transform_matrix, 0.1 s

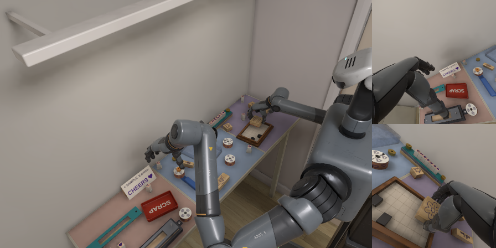R 470 -454 60, 1 -1 -100, 100 -9 1, 55, tips 17 9 124, 27 80 124, 6 80 125, -14 43 56. L 555 244 362, 0 0 -100, -100 0 0, 96, tips 17 13 122, 29 -106 123, 6 -107 125, -18 -107 121. Base. Camera 108 711 1077, 45 -60 -66, -84 -54 -8
right matrix: 0.092 0.996 0.006 0.470 0.996 -0.092 -0.006 -0.454 -0.005 0.007 -1.000 0.060; gripper: 0.055; thumb: 0.017 0.009 0.124; index: 0.027 0.080 0.124; middle: 0.006 0.080 0.125; ring: -0.014 0.043 0.056
left matrix: 0.000 -1.000 -0.001 0.555 -1.000 0.000 0.000 0.244 0.000 0.001 -1.000 0.362; gripper: 0.096; thumb: 0.017 0.013 0.122; index: 0.029 -0.106 0.123; middle: 0.006 -0.107 0.125; ring: -0.018 -0.107 0.121
base: 0.000 0.000 0.000

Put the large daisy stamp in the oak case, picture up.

right matrix: 0.094 0.996 0.008 0.470 0.996 -0.094 -0.006 -0.454 -0.005 0.009 -1.000 0.055; gripper: 0.040; thumb: 0.018 0.022 0.123; index: 0.026 0.072 0.124; middle: 0.006 0.073 0.124; ring: -0.013 0.043 0.056
left matrix: 0.000 -1.000 -0.001 0.555 -1.000 0.000 0.000 0.244 0.000 0.001 -1.000 0.361
